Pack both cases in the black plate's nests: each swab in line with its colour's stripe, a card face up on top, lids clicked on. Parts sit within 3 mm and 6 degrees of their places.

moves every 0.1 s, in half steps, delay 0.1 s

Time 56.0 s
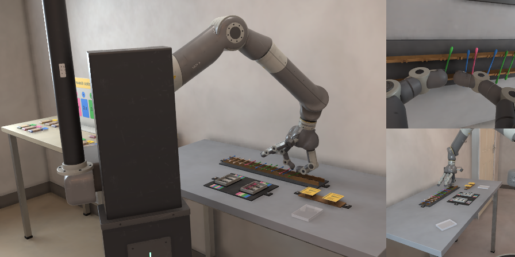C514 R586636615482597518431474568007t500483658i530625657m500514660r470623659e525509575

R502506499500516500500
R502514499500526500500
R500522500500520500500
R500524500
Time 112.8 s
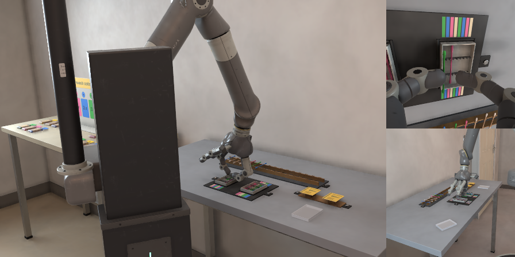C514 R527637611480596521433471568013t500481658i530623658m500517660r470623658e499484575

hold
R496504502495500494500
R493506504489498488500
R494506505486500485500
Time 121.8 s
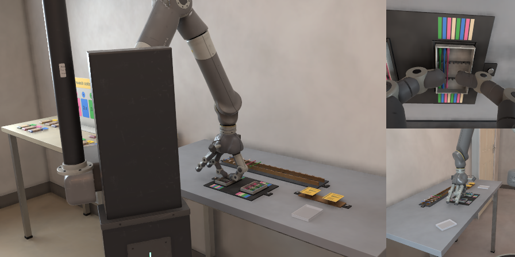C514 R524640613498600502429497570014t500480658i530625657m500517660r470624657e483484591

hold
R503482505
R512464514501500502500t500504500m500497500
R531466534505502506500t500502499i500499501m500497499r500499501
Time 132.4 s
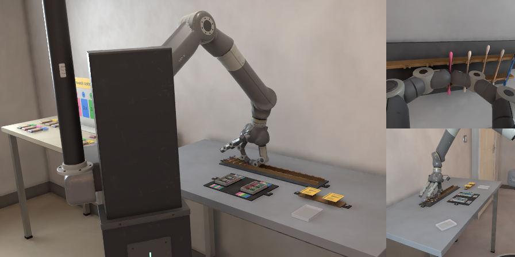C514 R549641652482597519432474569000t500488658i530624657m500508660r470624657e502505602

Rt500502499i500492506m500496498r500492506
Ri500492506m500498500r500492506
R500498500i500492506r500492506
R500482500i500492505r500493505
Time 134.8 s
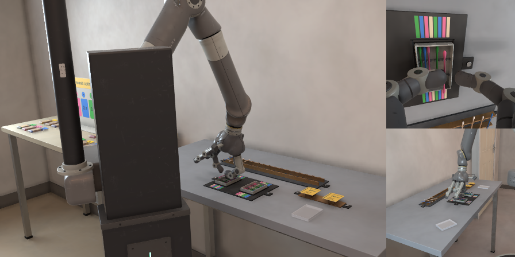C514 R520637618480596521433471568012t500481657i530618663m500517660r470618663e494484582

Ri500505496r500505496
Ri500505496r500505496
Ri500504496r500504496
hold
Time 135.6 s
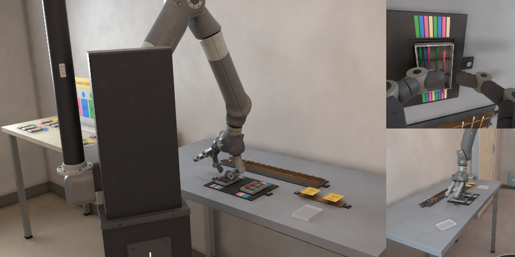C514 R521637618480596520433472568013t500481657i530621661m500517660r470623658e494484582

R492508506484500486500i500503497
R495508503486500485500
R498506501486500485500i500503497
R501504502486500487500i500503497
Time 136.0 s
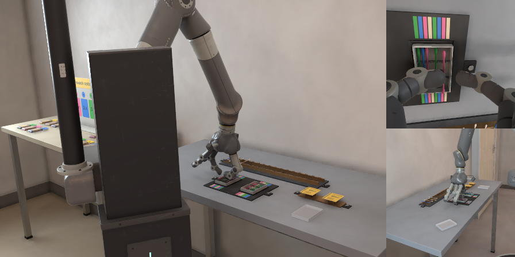C514 R519639618490599510430486570013t500481657i530619662m500517660r470625657e486484588

R499504503487500489500i500503497
R498504501490500489500i500503497
hold
hold
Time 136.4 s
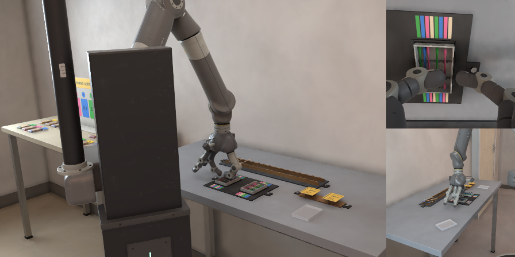C514 R519640619499600502430498571013t500481657i530616664m500517660r470625657e478484595

hold
hold
R504480507
R511464517501500502500t500503500i500509492m500497500
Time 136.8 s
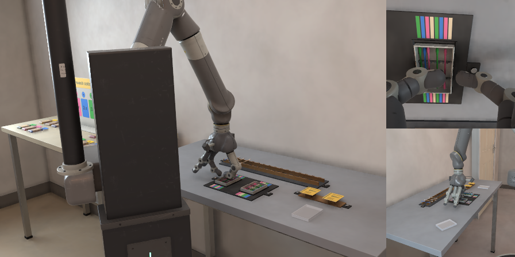C514 R519640619499600501430498571013t500481657i530616665m500517660r470625657e478485596

R526468538505500506500t500501500i500508493m500498499r500499501
R540482560509500509500t500503500i500508493m500497500r500500501
R550492571509500509500t500501500m500498499r500499501e532528519
R549496578510500511500t500502499i500502498m500496498r500495504
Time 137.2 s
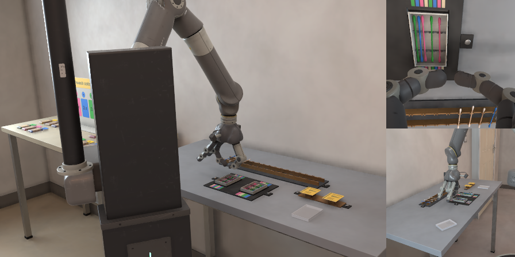C514 R526634629494600506430492571009t500483657i530620661m500515659r470625657e479484595

R550498580510500511500t500499500i500504496m500499500r500499500
R554500578512498510500t500501499i500502498m500497499r500501499
R553502576512498510500t500500501i500506495m500501501r500506494
R548502572512500510500t500502499i500503497m500498499r500504497
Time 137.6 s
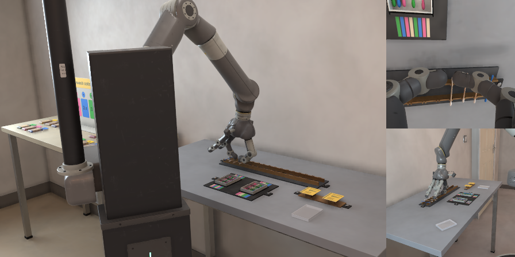C514 R538633647486598513430481569006t500483657i530619662m500512658r470618662e488493600

R535510554510500506500t500501501i500505496m500502502
R522516534506500504500t500500501i500504496r500505496
R510512515r500504496
hold
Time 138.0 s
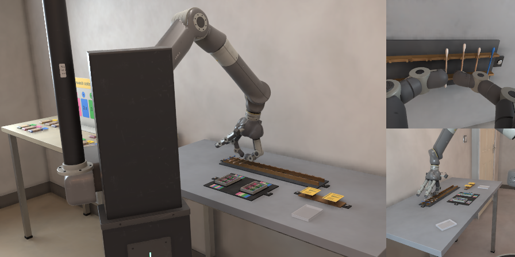C514 R544636657481597517431474568006t500484658i530621660m500514660r470623659e496502604

Ri500505496r500503497
hold
hold
Ri500501499r500504496
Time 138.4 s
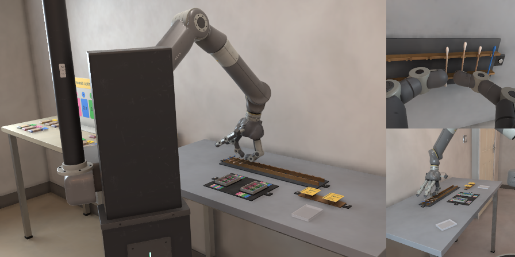C514 R545636657482597518431474568007t500484658i530624657m500514660r470622659e497503604

hold
R497500499
Rr500504496
hold
R498500501
hold
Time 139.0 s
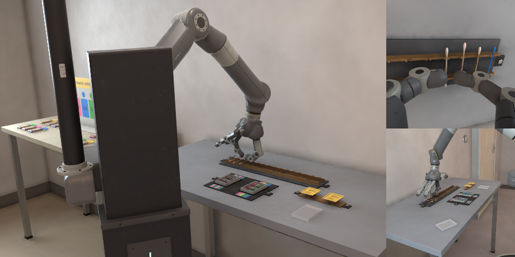C514 R544636657482597518431474568007t500483658i530625657m500514660r470622660e497502603

R500504500
R502516499
R502522499
R500522500
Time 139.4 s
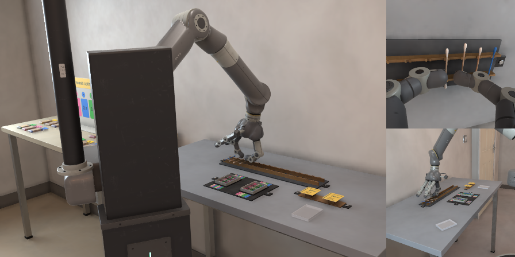C514 R544638657482597518431474568007t500483658i530625657m500514660r470622660e497503604

R500514500
R500506500
hold
Rt500504500m500495500r500503497
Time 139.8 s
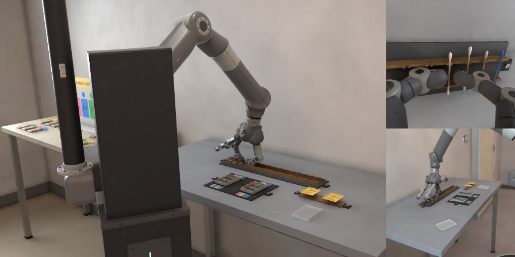C514 R544641657481597518431474568007t500483658i530625657m500514660r470622660e498505605

Rt500505500
Rt500505500m500495500
Rt500505500m500496500
Rt500500499m500499499
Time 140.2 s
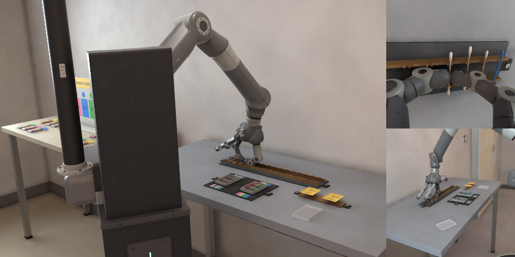C514 R544641657482597518431474568000t500488658i530625657m500509661r470621660e498505605

Rt500501498i500497503m500497497r500502498
Ri500493506m500496497r500498502
R498500501t500502499i500493506r500496503
Ri500493506r500495504
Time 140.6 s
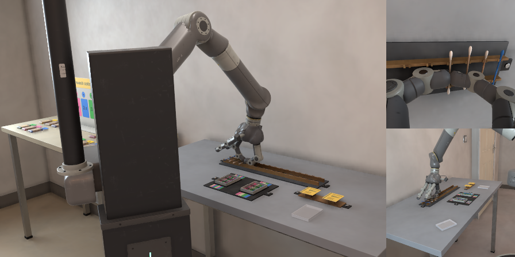C514 R544641657482597518431474568000t500488657i530621660m500507659r470619662e498505605

R498498501i500492506m500498500r500496503
R498484501r500495504
R498468496t500502499i500497502
R499466476i500496502m500497498
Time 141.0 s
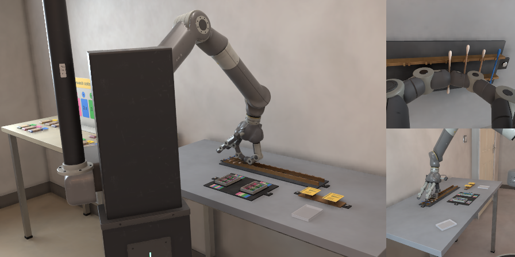C514 R544638657482597518431474568000t500489657i530612667m500506659r470614666e498504604

R500472453t500503499i500495503m500496498e492468475
R501484428501502502500i500493505r500498501e499466467
R499494411i500492505r500497502e506466459
R498498404501500502500m500495497e510470454
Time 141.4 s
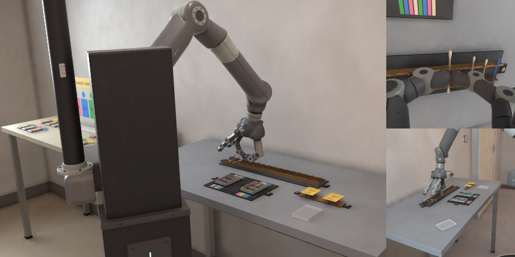C514 R544633645481596519432474569000t500489657i530607671m500507660r470610669e496497599

R497500403i500497501r500496503e509472452
R497500403501500502500i500497501e510474454
R498500400t500502499i500496502m500497498r500498501e510478454
R498500400t500501500i500500499m500498499r500504497e510480454
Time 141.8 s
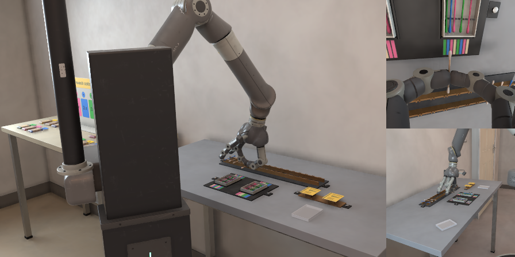C514 R543633623481596520432472568000t500489657i530601674m500507660r470607671e499490588

R498500404501500502500i500505497r500507495e511484456
R496504410t500500499i500508495r500510493
R498508418i500508496r500509494
R498518440499500503500r500507495
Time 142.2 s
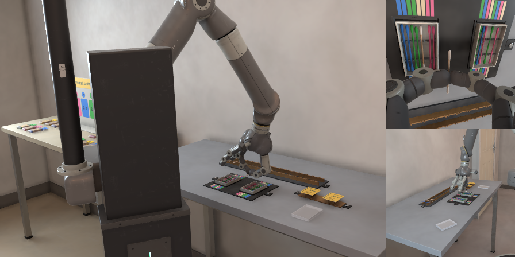C514 R543634602480596521432471568000t500488658i530605671m500508660r470610669e501486578

R500524464i500503498m500498498
R499516485t500499500i500505497m500501499r500504497e515506490
Rt500495500i500511492m500507500r500506495
Rt500492501i500514489m500510501
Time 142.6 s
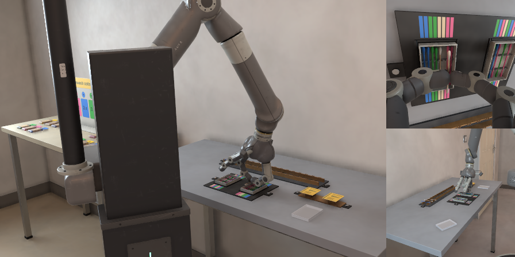C514 R542637595479595521433470568000t500487657i530611667m500509659r470617664e505487573

Ri500511491r500505496
Rt500496500r500505496
R500500500m500502500r500505496
Rm500500499r500503497
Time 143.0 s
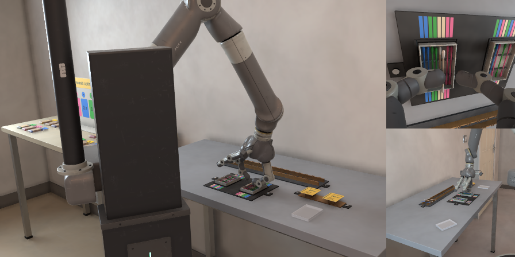C514 R542637595479596521433470568014t500480658i530624658m500518661r470622659e505487573

hold
Rt500500501
hold
hold
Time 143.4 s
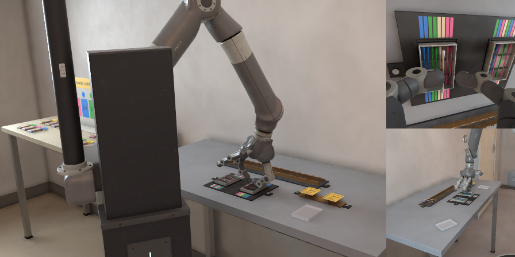C514 R542637595479596521433470568014t500480658i530624657m500517660r470624657e505487573

R497504504495500494500
R494506505486500487500
R494506505486500485500
R496506505486500485500
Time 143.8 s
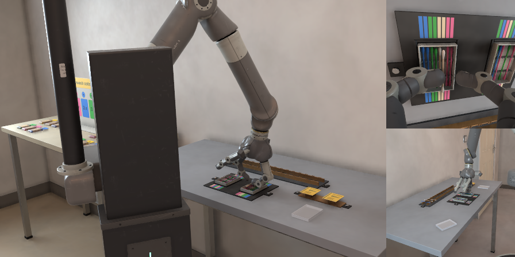C514 R542638596485598515431479569014t500480658i530624657m500517660r470625657e502487576

R498506501486500485500
R499504503486500487500
R498502501487500489500
R500502500491500491500
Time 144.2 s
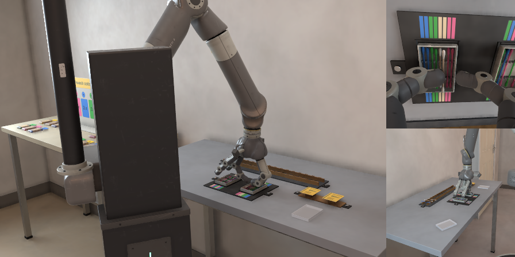C514 R542639596495600505430493571014t500480658i530624657m500517660r470625657e496486583

R498502501495500494500
hold
hold
hold
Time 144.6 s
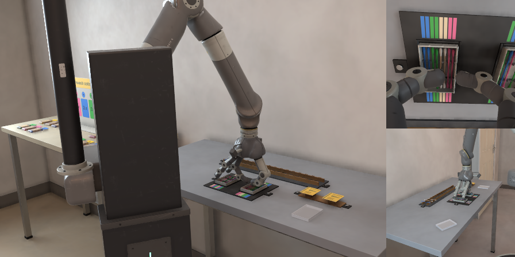C514 R542640596499600501430498571014t500480658i530624657m500517660r470625657e492486586

R499480512501500502500
R499462528502500504500t500504500m500497501
R498468557505500504500t500502499i500499501m500498499r500499501
R497486585505500506500t500503499i500501500m500498500r500501500
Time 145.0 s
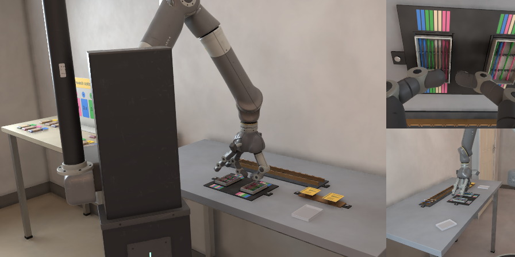C514 R541635601498600503430496571011t500481658i530624657m500516660r470625657e490484586

R496496601506500508500t500501499i500500501m500498499r500499501
R496498606509498509500t500503498i500495504m500496498r500495504e502524535
R496498606509498509500t500499500i500499500m500499500r500499500
R496500606509500509500t500502499i500498501m500497499r500501499
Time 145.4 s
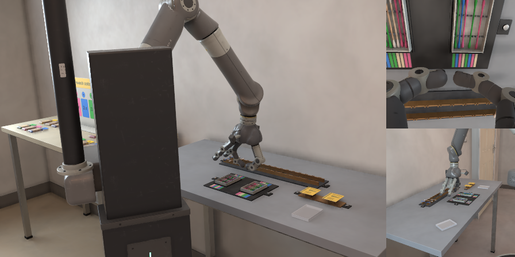C514 R540633623492599508430488570006t500484657i530621660m500513658r470619662e489487592

R498500605511500508500t500500501i500503497m500500501r500506494
R497498603510500506500t500502499i500499502m500497499r500504497
R497498603508500507500t500500501i500503498m500502502r500505496
R495502599509500509500r500505496
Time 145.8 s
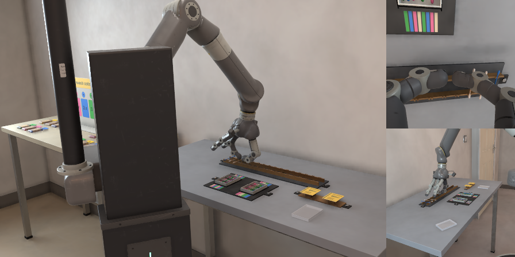C514 R539633647486598514431480569004t500484657i530623659m500511659r470620661e491494599

R497512573507500505500r500503497
R499518546506500504500m500501500r500502498
R500512522
hold
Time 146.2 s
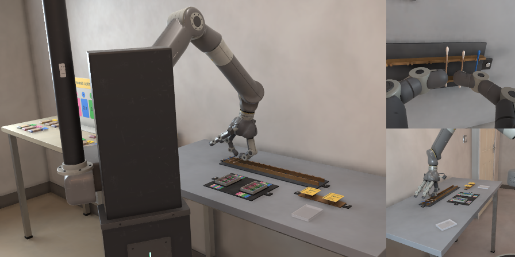C514 R539636661481597517432474568007t500484658i530624657m500514660r470624658e493501605

hold
hold
R484502486t500504500m500496500
R470506473t500505500m500495500
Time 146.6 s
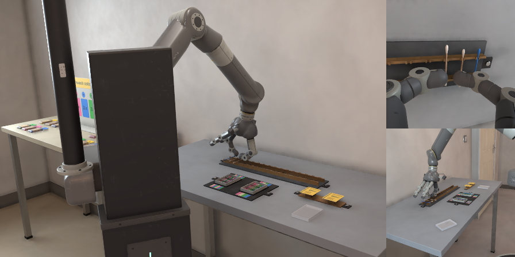C514 R539636661481597518432474568007t500484658i530625657m500514660r470624657e494502605

R465506471t500505500e483480493
R471510474t500504500m500495500
R484514486t500500499m500499500
R495512496t500502499i500497503m500496498r500497503
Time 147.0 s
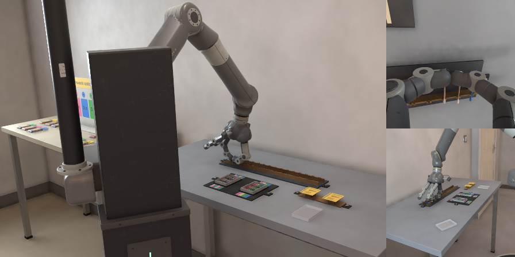C514 R532638655482597518432474568000t500488658i530625657m500509660r470624657e491498603

R499502498i500493506r500494505
R498492501t500502499r500493506
R500490500
Ri500496503r500495504
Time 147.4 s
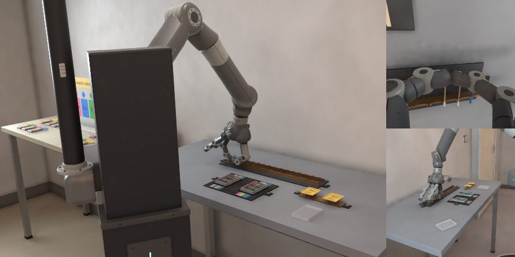C514 R531638655482597518432474568000t500488658i530618662m500508660r470619662e491498603

Ri500495503
Ri500496503
Ri500495503
R499496498r500499501
R501492502
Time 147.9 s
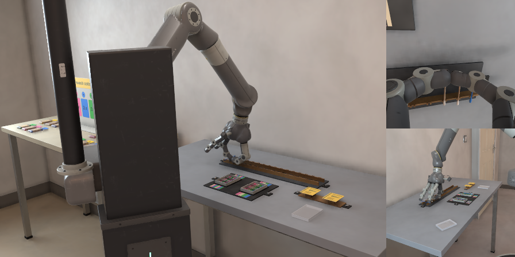C514 R532638655481597518432474568000t500488658i530613666m500508660r470615665e491498603

R514492513t500500499i500503498m500499499r500502498
R528494524t500497500i500510493m500503500r500506495
R534496527t500496500i500513490m500505500
R532496526t500496500i500510492m500505500r500507494
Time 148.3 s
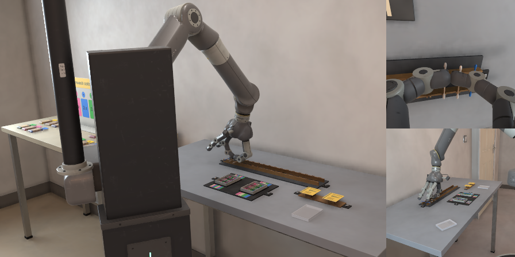C514 R535636658481597518432474568000t500488658i530614665m500509660r470614666e492499604

R517498516i500506495
Rr500505496
Rr500504497
Rr500505496
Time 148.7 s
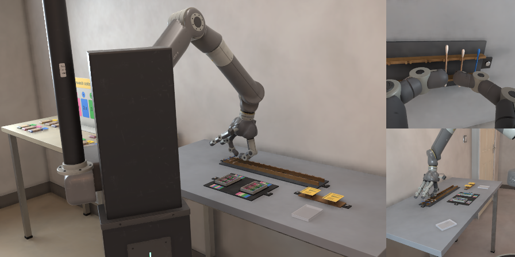C514 R539636661481597518432474568006t500484658i530625657m500514660r470617663e494502606

R500502500r500505495
R500510500
R499520498r500504497
R499522498r500505496
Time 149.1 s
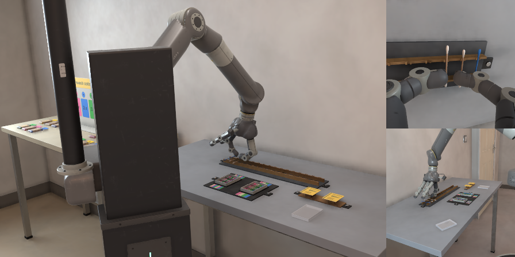C514 R539637661481597518432474568007t500484657i530625657m500514660r470621660e494502606

R500518500r500504496
R500510500r500501499
Rr500501499
R498500501
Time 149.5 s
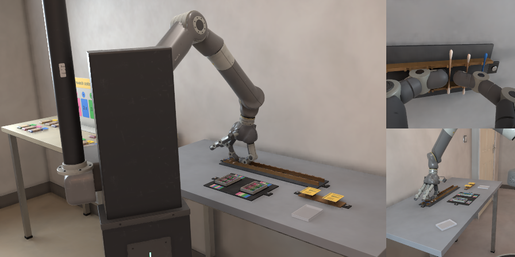C514 R539641661481597518432474568007t500484657i530625657m500514660r470623659e495504607

Rt500504500m500496500r500502498
Rm500495500
Rt500504500
Rt500504500m500495500
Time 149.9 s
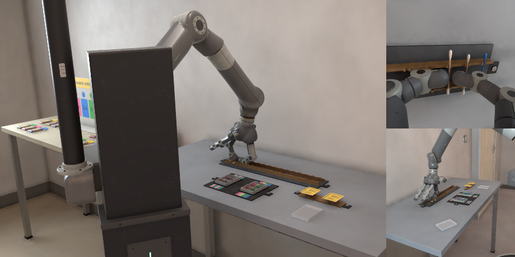C514 R539641661481597518432474568002t500486657i530625657m500511660r470623659e495504607

Rt500499500i500499501m500499499r500502498
Rt500501499i500494505m500497498r500499500
Ri500493506r500496503
Rt500503499i500493506m500496499r500495504
